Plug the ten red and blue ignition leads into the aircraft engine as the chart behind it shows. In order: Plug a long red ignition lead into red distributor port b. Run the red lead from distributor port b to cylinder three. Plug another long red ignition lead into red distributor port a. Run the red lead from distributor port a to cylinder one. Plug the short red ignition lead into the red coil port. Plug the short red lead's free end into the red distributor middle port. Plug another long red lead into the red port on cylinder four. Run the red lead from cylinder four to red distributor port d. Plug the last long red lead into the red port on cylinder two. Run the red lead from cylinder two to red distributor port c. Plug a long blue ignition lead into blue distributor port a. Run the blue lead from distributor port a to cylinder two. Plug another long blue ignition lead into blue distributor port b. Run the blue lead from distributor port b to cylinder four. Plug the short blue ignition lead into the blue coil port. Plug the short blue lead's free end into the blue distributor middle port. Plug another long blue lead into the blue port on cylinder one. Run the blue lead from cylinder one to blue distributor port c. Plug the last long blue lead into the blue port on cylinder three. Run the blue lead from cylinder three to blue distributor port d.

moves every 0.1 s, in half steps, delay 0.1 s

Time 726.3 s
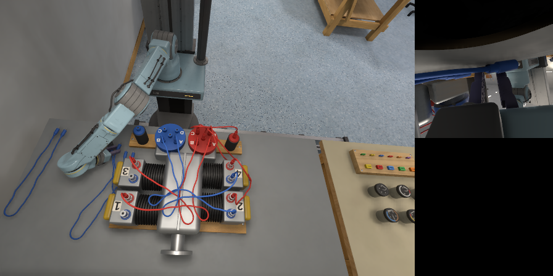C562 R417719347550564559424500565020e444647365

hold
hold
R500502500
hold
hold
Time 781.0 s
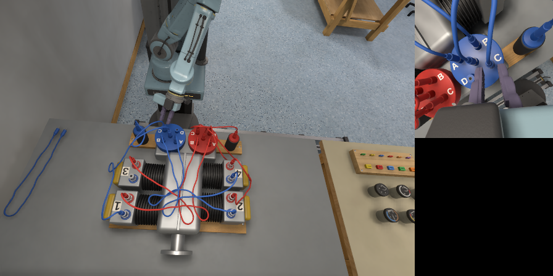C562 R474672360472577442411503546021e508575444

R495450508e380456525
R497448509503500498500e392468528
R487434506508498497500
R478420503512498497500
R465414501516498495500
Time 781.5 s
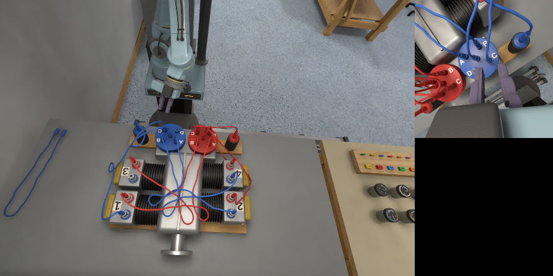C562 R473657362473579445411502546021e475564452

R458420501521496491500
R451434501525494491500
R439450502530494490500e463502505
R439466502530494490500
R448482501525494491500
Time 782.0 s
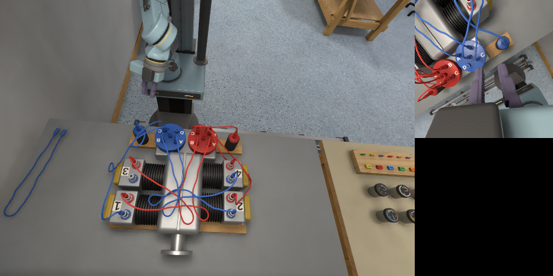C562 R461637363481590461409499542021e453563457

R458492501522494493500
R462496503520496494500
R462498501516496495500
R462502501516496495500
R461506502516496495500
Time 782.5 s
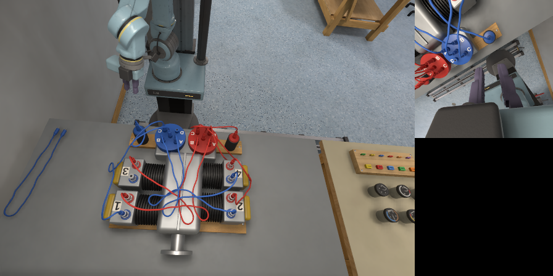C562 R449635363489597480408498538021e469563451

R464508500516496495500
R458512501517496494500
R446520502520496494500e521522426
R437526503520496494500e519528416
R431534500520496494500e502532411
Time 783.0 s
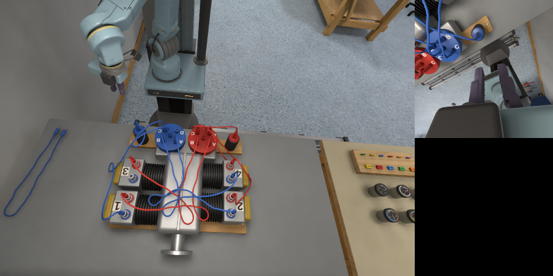C562 R437638364496600496406497534021e477567436

R422542501519496492500e480534410
R415552501519496492500e467540409
R415558501517496494500e459544412
R415562501516496495500
R416564500512496497500
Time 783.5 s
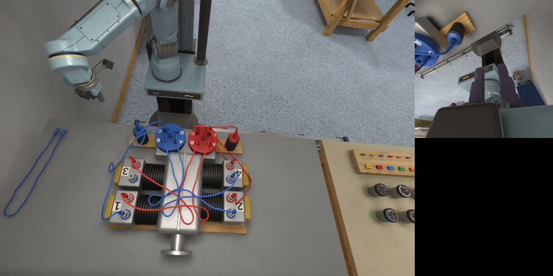C562 R416650363502599514405498530021e471578411

R416568500511498498500
R418570499511498498500
R420566497511498498500
R420566497511498498500e434564443
R418568499512498497500e432570447
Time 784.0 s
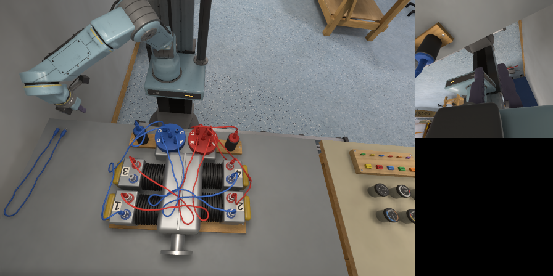C562 R393668363505597525404498527021e455592392

R421568499509498496500e428570456
R418568499509498496500
R420568497511498498500
R420568497511498498500
R418568499511498498500
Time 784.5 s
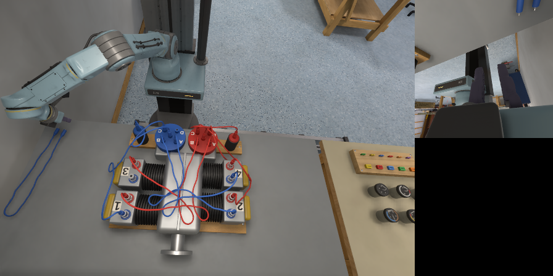C562 R371687363509593536403499525021e434612381

R422570498511498498500
R432570499508498497500
R451566498506498498500
R473564499e471562495
R493550497e492540491
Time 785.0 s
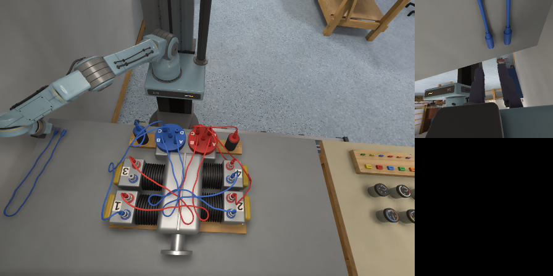C562 R352706362511589544403500523021e414635379

R501522497
R500504500
hold
hold
hold
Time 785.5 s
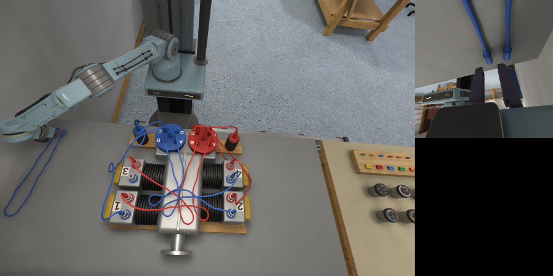C562 R351713362510589544403500523021e413640378

R503510508512496497500
R504522514523492495500
R504530514521494496500
R502526511512498497500
R500524507
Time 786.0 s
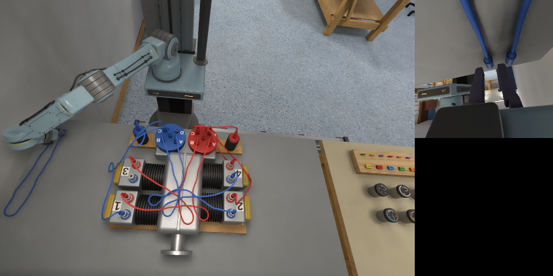C562 R352717365511583555402499520021e412646377

R501524504
R501512502
hold
hold
R500504500500500500479
hold
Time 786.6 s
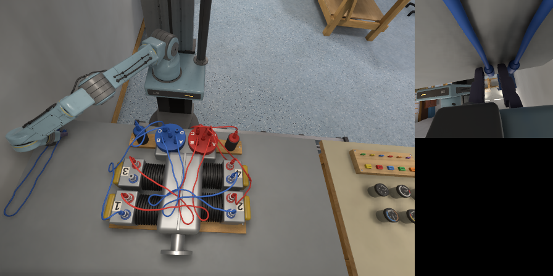C562 R352720365511582556402500519021e411649377

hold
hold
hold
hold
R500484500
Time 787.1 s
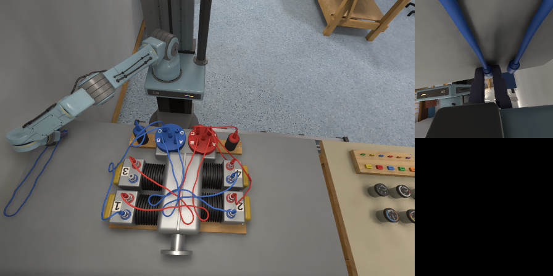C562 R352720365511582556402500519012e411650377

R500446500
R507414496496496498500
R517408489490490495500
R528414481485486491500e533420507
R537418476478482488500e537418509
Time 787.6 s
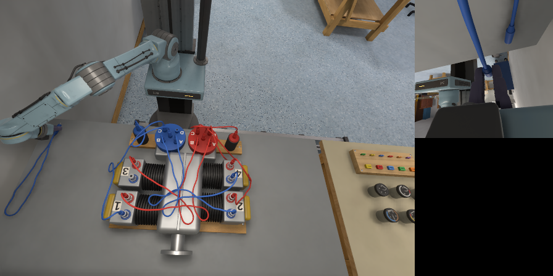C562 R354703363511585552401504515012e414638378

R539426472475480488500
R541428471474478486500
R544430472474478486500
R547434469474478486500
R549440466474478486500
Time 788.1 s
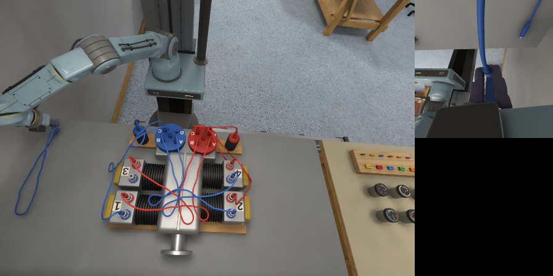C562 R366683356513593534402517492012e423616383

R551448464474480486500
R557452463473478484500
R559460462474478486500
R562466460474480486500e525466517
R565470457474480486500
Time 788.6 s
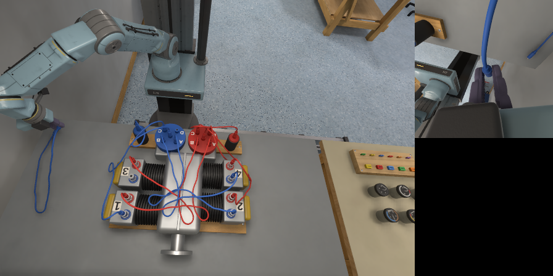C562 R381670346521597514409525468012e429601390

R567474456474478486500
R569478455474478486500
R571484456474480486500
R573486455473478484500
R573488455474478486500
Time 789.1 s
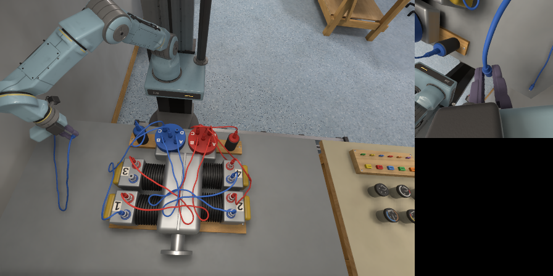C562 R400664334533594496421526444012e435594394

R575490451472478487500e519490504
R577492453474480486500e519494500
R577494453474480486500e513496498
R577492453474480486500e511498498
R578492454474478486500e509502496
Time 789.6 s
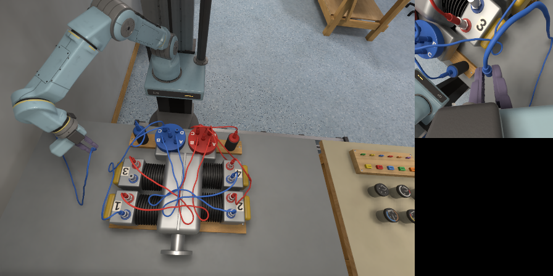C562 R421662321548586482438519424012e439592395

R576492455474478486500e507506493
R578492451473478484500
R575496454474480486500
R574504456474480486500
R559520466479484490500
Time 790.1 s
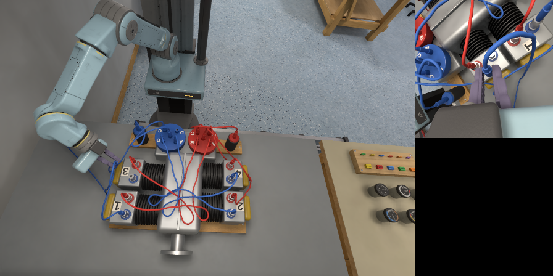C562 R442660309563573474457505410012e441594393

R531542482488492493500
R510544493
R500522500
R500504500
hold
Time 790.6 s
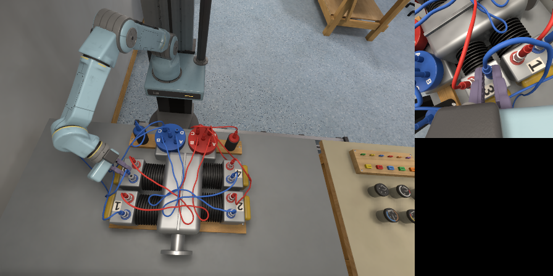C562 R448667306568568473462500407012e440598389

hold
hold
R500500500499500498500
R500502500495500489500
R502506499491500479500
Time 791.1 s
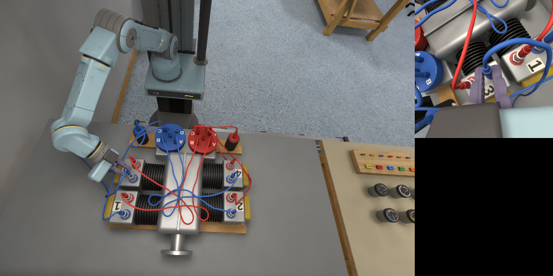C562 R449667305569567472462500407012e440598389

R500512500492500481500
R501516502495500489500
R503518501
R500518500
R500518500e503508491
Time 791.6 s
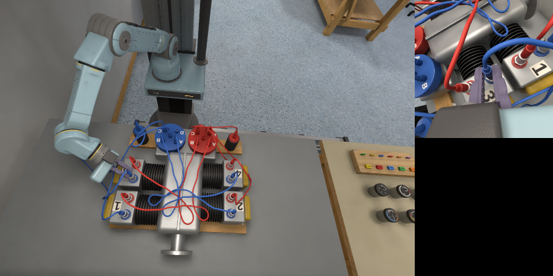C562 R449671305576558469462500407013e435601388

R498518501
R500520500
R500522500
hold
hold
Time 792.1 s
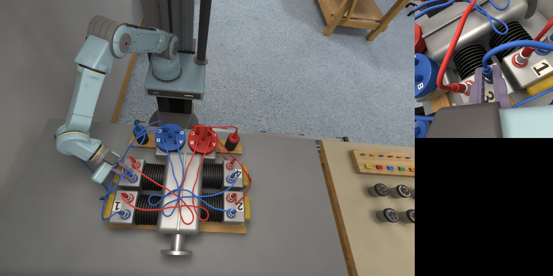C562 R449673305576557468462499407012e435603387

R500504500
R500498500
R500496500
hold
hold
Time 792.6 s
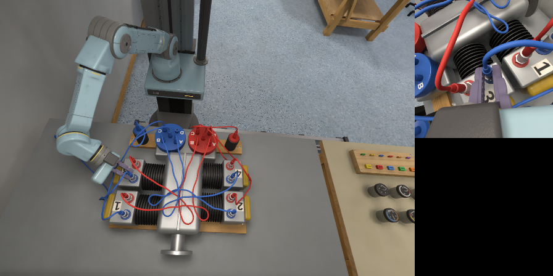C562 R449673305576558469462500407012e435603387

R498496501500500500510
R498496501500500500509
hold
hold
R501502502
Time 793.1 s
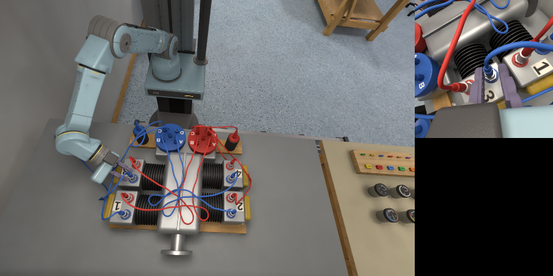C562 R449673305576558469462500407022e435602387

R501502504
R489484509
R470454517
R449438524502500506500
R431444533507502514500
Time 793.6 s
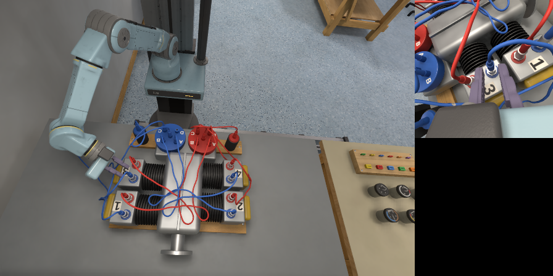C562 R444667308575558469462500407022e434600389

R425460539514502522500
R420474542519504528500
R420484542518504531500e510482515
R421486544519504533500
R420488545519504533500
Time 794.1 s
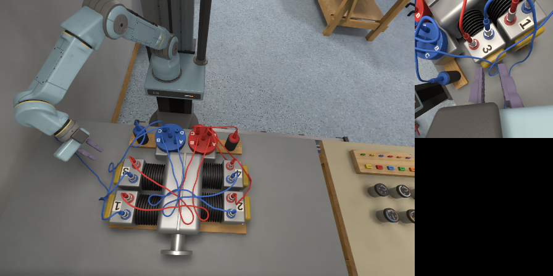C562 R423658319558578476459503409022e434593397

R420486545519504533500
R417488545519504533500
R421488544519504533500
R421492544519504533500
R421496544519504533500
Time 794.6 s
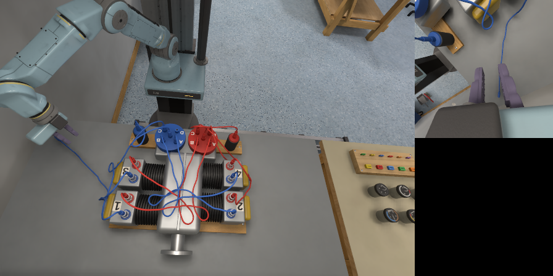C562 R401654331531595489454505412022e434590400

R425504542521504532500
R425512542522504534500
R428520540520504535500e511510483
R430528539519504533500e511514481
R431538538519504533500e509518477
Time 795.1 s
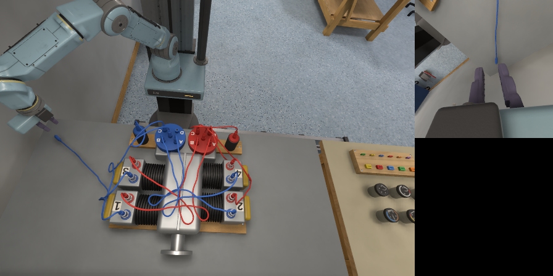C562 R381657342501600506448506415022e435590399

R435548535519504533500
R441564534519504533500
R445576529519502533500
R448590529519504533500
R454596525518504531500
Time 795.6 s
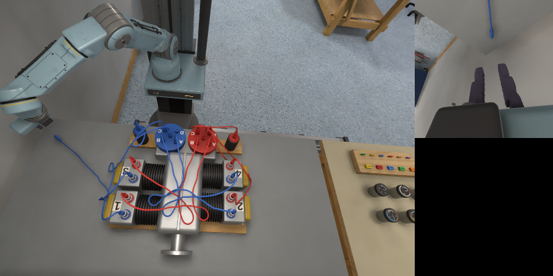C562 R364673351472593524443504418022e436597391

R459598522517502530500
R459602522517502530500e513582439
R465598520515502526500e512588442
R470594517514502522500e509588451
R479584511510502515500e502578463
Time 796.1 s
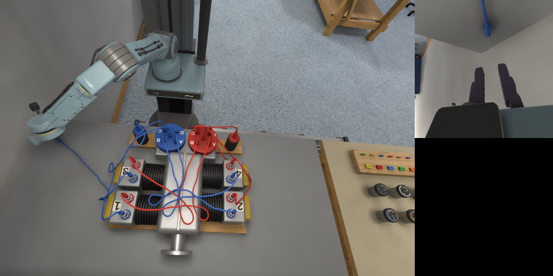C562 R353698358451578538440501420022e439616377

R490576507504500509500
R497550502
R501524502500500500500
R500506500
hold
